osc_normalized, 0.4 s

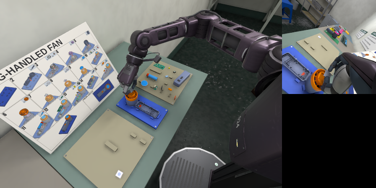R 485 -86 87, 1 4 -100, 14 99 4, 7, tips 14 25 91, 15 52 92, 5 36 54, -8 34 50, -18 33 45. Base. Camera 278 238 561, 27 -55 -79, -91 -42 -2

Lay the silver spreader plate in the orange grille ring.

[0.008, 0.002, -0.089, 0.033, -0.013, -0.014, 1.00, 0.000, 0.000, 0.000, 0.000, 0.000, 0.000, 0.000, 0.000, 0.000, 0.000, 0.000, 0.000, 0.000, 0.000, 0.000, 0.000, 0.000, 0.000]
